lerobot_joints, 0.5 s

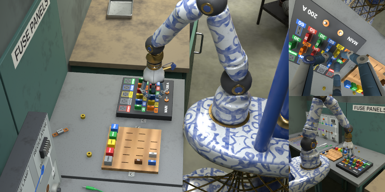R joints -11 16 -26 133 13 33 -124, 377 -73 88, 0 0 -100, -15 99 0, 26, tips 0 -22 147, 18 10 147, -18 10 146. Torso joints 518. Base. Camera 181 1155 1212, 14 -72 -68, -98 -20 1
{"j1.pos": -11.1, "j2.pos": 16.3, "j3.pos": -26.3, "j4.pos": 133.1, "j5.pos": 13.2, "j6.pos": 32.7, "j7.pos": -124.1, "grip.pos": 19, "thumb_x.pos": 0.0, "thumb_y.pos": -21.8, "thumb_z.pos": 146.5, "index_x.pos": 18.5, "index_y.pos": 10.4, "index_z.pos": 146.7, "middle_x.pos": -17.8, "middle_y.pos": 10.4, "middle_z.pos": 146.2, "t1.pos": 517.8, "forward.pos": 0.0, "left.pos": 0.0, "turn_left.pos": 0.0}

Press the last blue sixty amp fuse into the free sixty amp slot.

{"j1.pos": -29.8, "j2.pos": 12.7, "j3.pos": -20.9, "j4.pos": 137.7, "j5.pos": 9.4, "j6.pos": 31.0, "j7.pos": -97.0, "grip.pos": 19, "thumb_x.pos": 0.0, "thumb_y.pos": -21.9, "thumb_z.pos": 146.6, "index_x.pos": 18.6, "index_y.pos": 10.4, "index_z.pos": 146.7, "middle_x.pos": -17.4, "middle_y.pos": 10.6, "middle_z.pos": 146.0, "t1.pos": 517.8, "forward.pos": 0.0, "left.pos": -0.1, "turn_left.pos": 0.0}
